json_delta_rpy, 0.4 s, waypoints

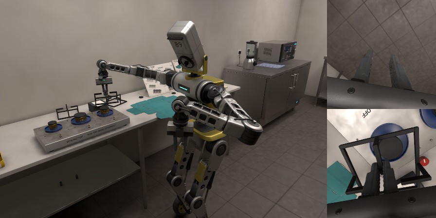R 431 -516 214, 0 0 -100, 97 -23 0, 8. L 332 300 163, 0 0 -100, -77 63 0, 30. Base. Camera 810 1026 702, -45 -81 -37, -87 49 -3

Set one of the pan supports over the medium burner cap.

{"right": {"position": {"x": 15.4, "y": 27.9, "z": -4.1}, "rotation": {"roll": -0.3, "pitch": 0.3, "yaw": 22.8}, "grip": 0.00}, "left": {"position": {"x": -0.1, "y": 0.3, "z": -0.2}}, "base": {"forward": -0.2, "left": 0.0, "turn_left": 0.0}}
